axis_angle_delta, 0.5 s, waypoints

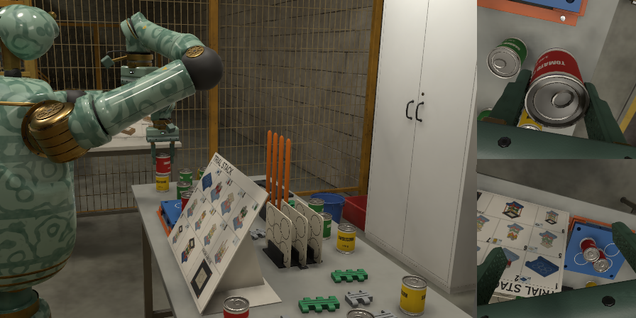R 325 -126 396, 0 0 -100, 0 100 0, 110. L 605 162 171, 1 1 -100, -87 50 0, 52. Base. Camera -359 -1138 563, 70 67 -23, 69 -72 1

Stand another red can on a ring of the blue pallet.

right position: 0.0 0.0 0.0; rotation: 0.53 -0.85 0.02 0.1
left position: -2.0 -13.5 1.7; rotation: -0.11 -0.05 0.99 2.0; gripper: 4.0
base: 0.0 0.0 0.0
